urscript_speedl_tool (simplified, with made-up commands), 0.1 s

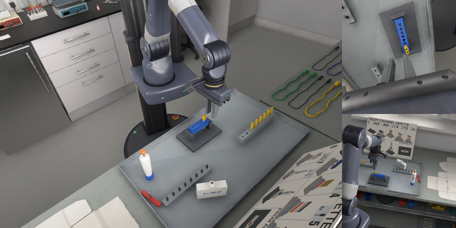R 100 553 598, -1 100 0, -62 -1 78, 20. Base. Camera 669, -5 68 73, 100 8 0

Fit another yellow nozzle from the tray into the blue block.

speedl(in_tool([-0.152, -0.176, 0.007, 0.00, 0.00, 0.00]), a=5)
rq_move(208)
set_base([0.000, 0.000, 0.00])
